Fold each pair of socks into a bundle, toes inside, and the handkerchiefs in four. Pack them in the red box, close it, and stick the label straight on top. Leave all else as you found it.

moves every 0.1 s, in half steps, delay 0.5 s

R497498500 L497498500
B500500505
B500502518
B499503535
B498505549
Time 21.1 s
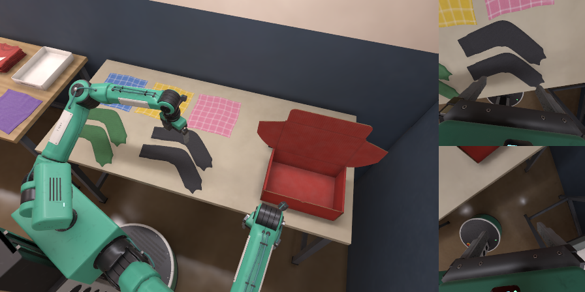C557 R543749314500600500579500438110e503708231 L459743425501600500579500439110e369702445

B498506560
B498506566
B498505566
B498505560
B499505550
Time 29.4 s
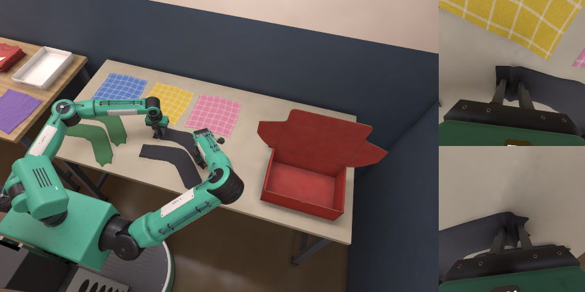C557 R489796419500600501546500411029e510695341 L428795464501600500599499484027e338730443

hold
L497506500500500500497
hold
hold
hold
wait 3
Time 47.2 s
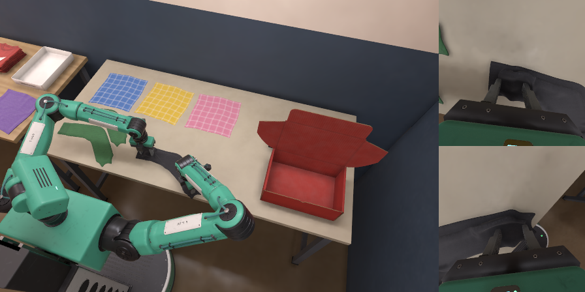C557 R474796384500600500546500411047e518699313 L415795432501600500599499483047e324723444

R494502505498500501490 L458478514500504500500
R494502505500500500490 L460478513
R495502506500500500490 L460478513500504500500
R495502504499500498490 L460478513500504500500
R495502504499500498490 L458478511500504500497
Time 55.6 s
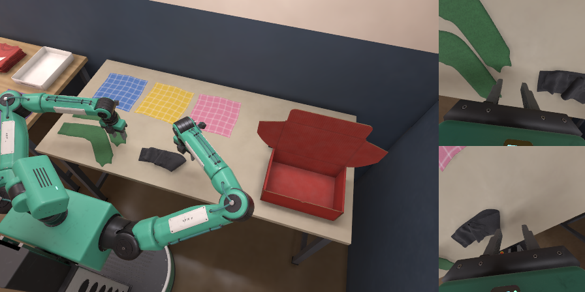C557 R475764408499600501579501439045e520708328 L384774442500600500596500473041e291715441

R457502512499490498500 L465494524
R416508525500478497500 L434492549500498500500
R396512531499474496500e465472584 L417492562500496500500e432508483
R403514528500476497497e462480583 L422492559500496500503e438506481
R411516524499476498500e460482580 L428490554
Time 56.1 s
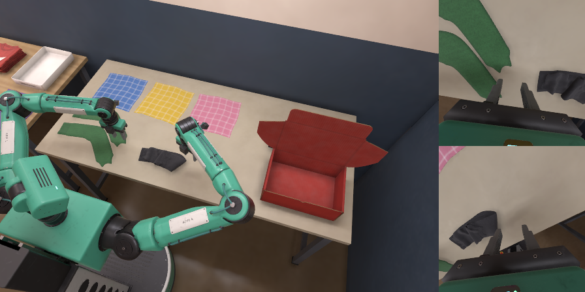C557 R475764408500600500579500439045e521709327 L384774442500600500596500473041e291715441

R417516522499476498500e458484577 L430494553500498500500
R420518523499474498500e455490574 L428496554501496502500
R425520524500474497500e456494568 L428498554501496502500
R433520520500476497500e458500564 L431496552
R436520518499476498497e478546571 L433496548500498500503
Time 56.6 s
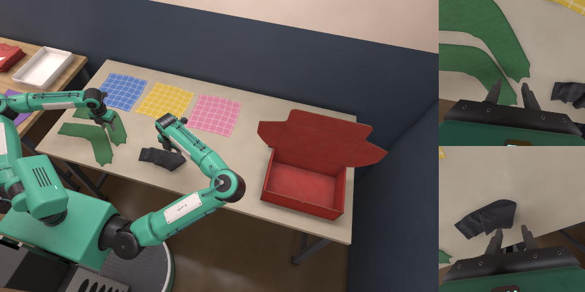C557 R454767415503600499589497455042e514703342 L367772456500600500597499475044e277717438

R451516512500480500500e500594567 L438498544500496500500
R479512506500490500500e509574538 L444500542
Re504528512 L463498528501498502500
hold
L499496498
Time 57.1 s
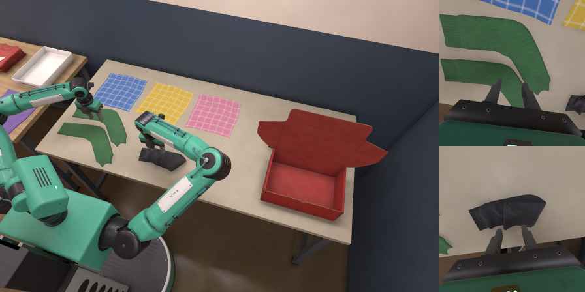C557 R434773421506600499597494477042e502700361 L347772471500600500597500478044e264720433

hold
hold
hold
hold
R502500496 L502496496
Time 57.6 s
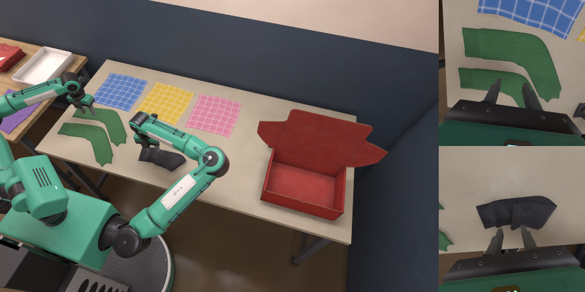C557 R429775423507600499599493484039e502712370 L337772478500600500598500480047e258722430

R503500498
L502498496
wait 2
R500498497501500502494
R503498498501498502489e499490496
R505498496e495480494
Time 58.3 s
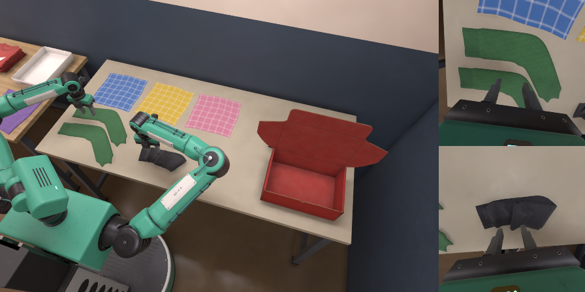C557 R429775423506600499599493484039e502712370 L338772478500600500598500480047e258722430

R503498498500500500495e494480495
R503498498e495486496
R505498496500500500495e498488497
R505498496
R505498496500500500495
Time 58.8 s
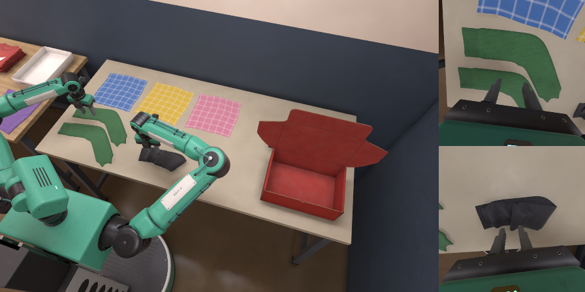C557 R430775423506600499599494485028e502711369 L338772478500600500598500480047e258722430

Re499496498
R503498498502500499496
R503498498e498492497
R505498496500500500492e498494497
R505498496e498492497
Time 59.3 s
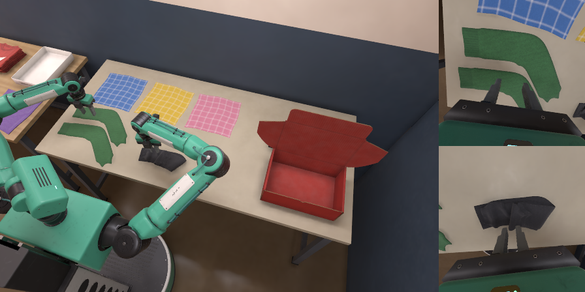C557 R431775422506600499599494485012e501707368 L338772478500600500598500480047e258722430

Re498490497
R503498498
hold
hold
hold
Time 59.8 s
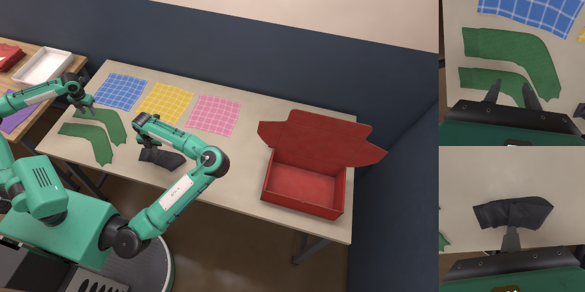C557 R432775422506600499599494485000e501705366 L338772478500600500598500480047e258722430

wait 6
R508496497502502499500
R519492496500502497500e503490490
R531488492501504494500e504482479
R543482488502506493500e507478470
R555478484501506492500e513476460
R566472481503508490500e514472452
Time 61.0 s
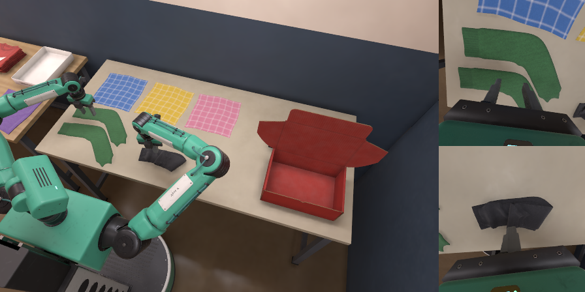C557 R432775422506600499599494485000e501704366 L338772478500600500598500480047e258722430

R574468475503510490500e516470441
R580464467502512489500e514468432
R583462460502514489500e514470425
R585462454501514492500e516474418
R586462448501514494500e517480412
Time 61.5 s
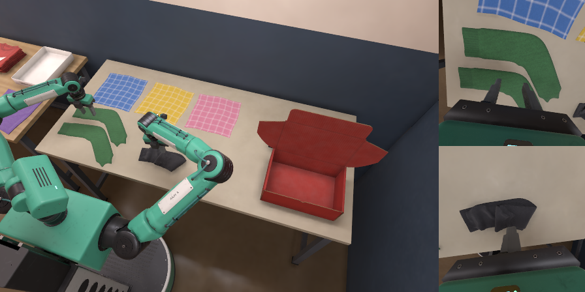C557 R444771419512599500597488480000e503699358 L338772478500600500598500480047e258722430

R581466442501514494500e516486411
R576470435500516497500e513492408
R570474433500514500500e513500408
R563478430501512502500e513510408
R553484430501512504500e512518413
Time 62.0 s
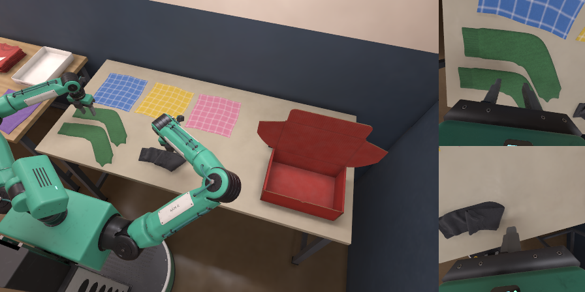C557 R466761410520598500593481468000e508691338 L338772478500600500598500480047e258722430

R544492432499510506500e510522420
R534498439500506507500e509528428
R525502444500506510500e511534434
R519506448500504510500e511536444
R511508454500502510500e508534454
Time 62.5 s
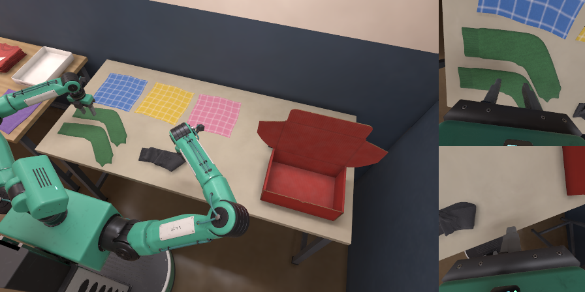C557 R485755392519598499588482456000e513690311 L338772478500600500598500480047e258722430

R506510461500500510500e507534460
R502510469500498510500e507534470
R499510476502498509500e506530478
R497508480500498507500e505524484
R495506484499498506500e505518486
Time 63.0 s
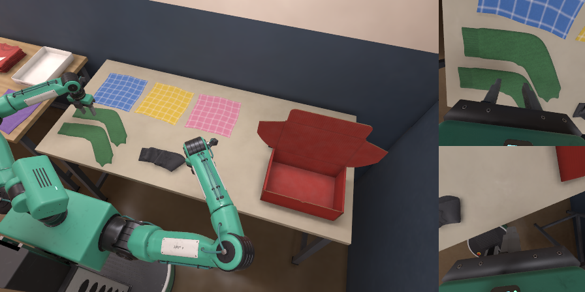C557 R493755377510599499587490451000e516700291 L338772478500600500598500480047e258722430

R495506486501498504500e501512494
Re502508496
hold
R498498497
hold
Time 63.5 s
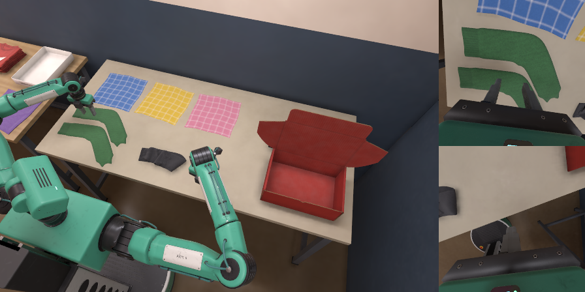C557 R493758370502600500588498453000e518710282 L338772478500600500598500480047e258722430

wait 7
R499500498501500502500
R500502500501502504500
R503506500502504506500
R503508500503504508500e505520496
R503510500504506509500e506526495
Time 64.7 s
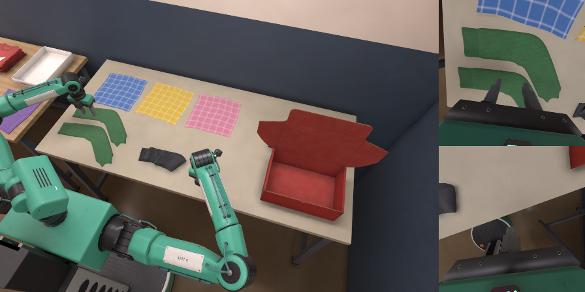C557 R492759369500600500588500453000e519713280 L338772478500600500598500480047e258722430

R502514503506506511500e509534496
R502518506507506512500
R500522510506506515500
R498524514508508517500e513560508
R493526518506506518500e516568511 L499498498
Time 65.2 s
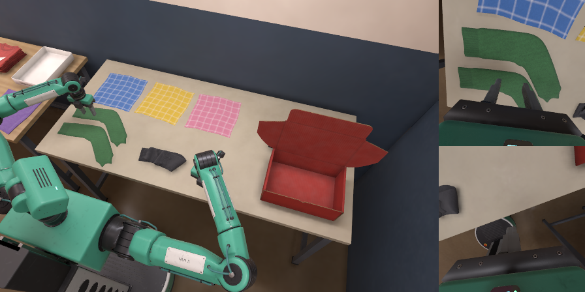C557 R493761369495600502587505451000e520716279 L338772478500600500598500480047e258722430

R488528524507504520500e516572521
R481528532506502521500e516576531
R473528538506500521500e517582542
R464528545506498521500e515582554
R456524551504496519500e512574563
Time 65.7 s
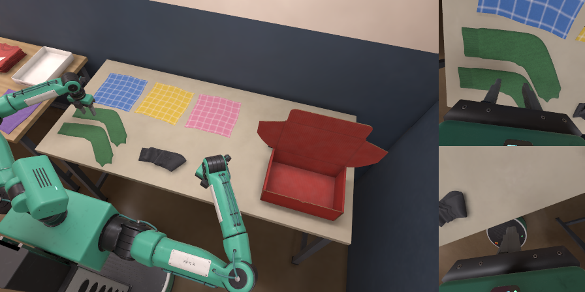C557 R493767373481598509582521446000e523729279 L338772478500600500598500480047e258722430

R446520558503494518500e510566577
R436516561502490516500e508560587
R428512564502486513500e503550598
R422506563503486510500e497538605
R416502561500484507500e493522610
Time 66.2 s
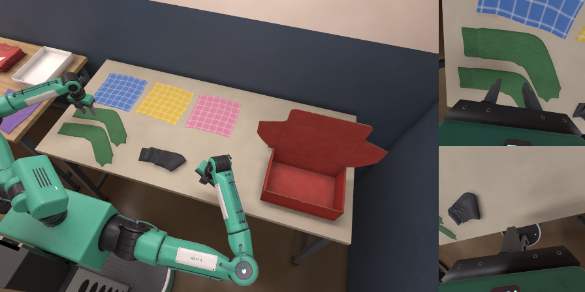C557 R486775384463592514576539448000e527749287 L338771478500600500598500480047e259722430

R410498560500482503500e489506616
R408494557500480500500e483494618
R406490551499482496500e480482613
R406490545498482491500e474466612
R410490537500482487500e469456606
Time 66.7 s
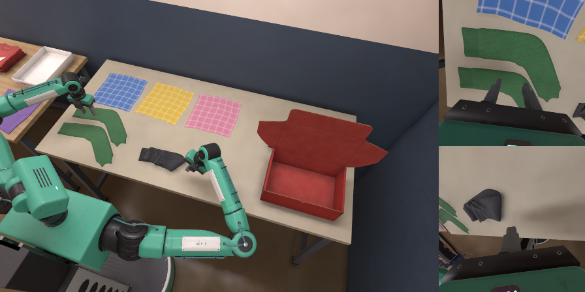C557 R468779401450586510576549457000e528763311 L338771478500600500598500480047e258722430

R415490534501482484500e461448604
R422490529501484482500e460438593
R430492523502486479500e455434586
R439494518502488476500e450430577
R446496515502488476500e449430568
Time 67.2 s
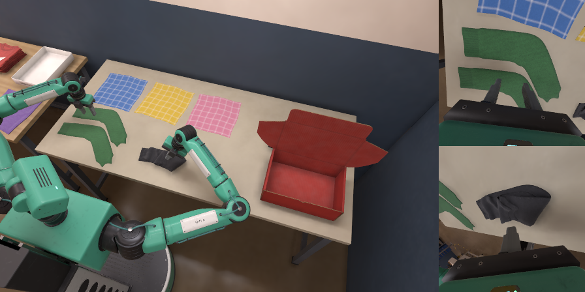C557 R443778415453588499584545470000e523759342 L338772478500600500598500480047e258722430

R455496514502490476500e452432556
R464498512505494476500e452432546
R471498512505494476500e453432538
R480498510504496479500e454436529
R484496509504498479500e458444524
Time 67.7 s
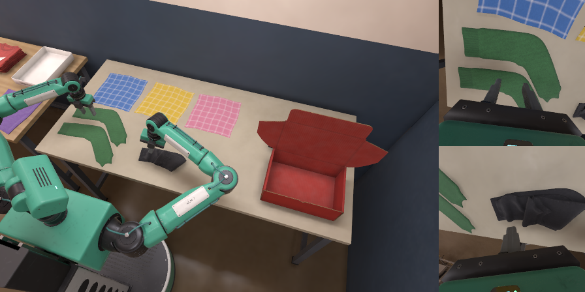C557 R424776423472596494595527483000e512742367 L338772478500600500598500480047e258722430

R490496507506498481500e464456519
R492498506504498485500e466460515
R495498504503498488500e473468510
R497496502503498490500
hold
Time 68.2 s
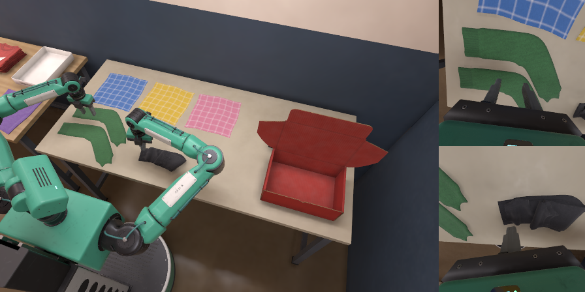C557 R415776426494600496599506489000e499724378 L338772478500600500598500480047e258722430

R503498500502500499500
Re496494501
hold
hold
R496514498500500500513
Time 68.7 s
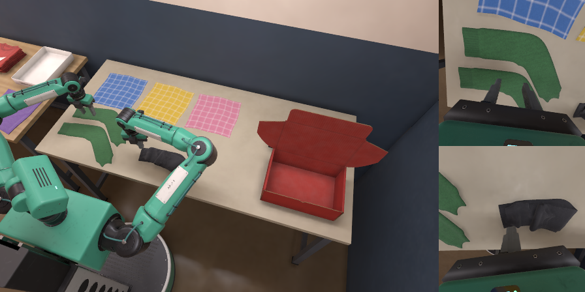C557 R414775428506600499599494491000e491714382 L338772478500600500598500480047e258722430

R492532499500500500525
R491538502
R493538500502500499513
R492536499e490512513
R492534499
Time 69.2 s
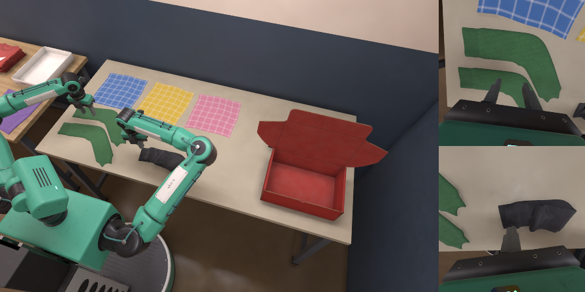C557 R414776429507600499599493490000e490713382 L338772478500600500598500480047e258722430

R494520499
hold
hold
hold
hold
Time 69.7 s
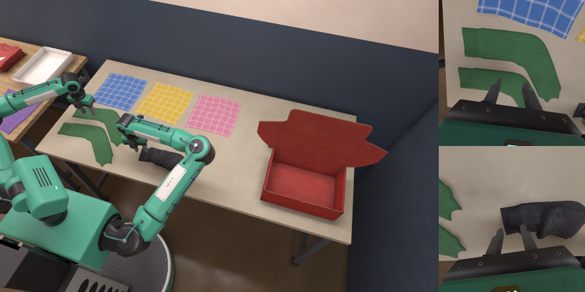C557 R411786429507600500599493491038e488717385 L338772478500600500598500480047e258722430

hold
R503498498
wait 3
R502522499500502500500
R503544500
R502540499
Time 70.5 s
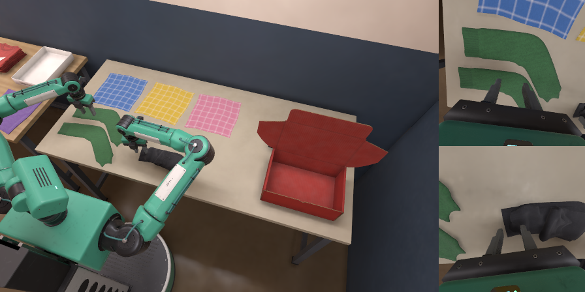C557 R411788429507600500599493491038e488718386 L338772478500600500598500480047e258722430

R502524499
R500510497
R500506497
hold
hold
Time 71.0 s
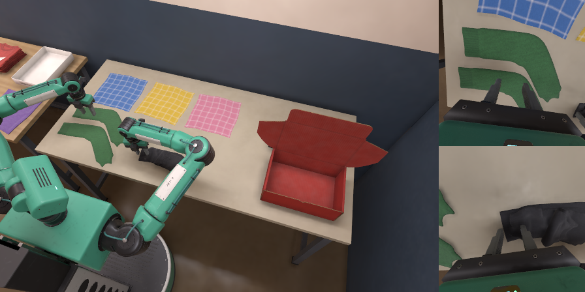C557 R411794430507600499599493490038e488721387 L338772478500600500598500480047e258722430

hold
R502504499500500500495
R503504498
R505504496500500500494
hold
R506504498500498503495
hold
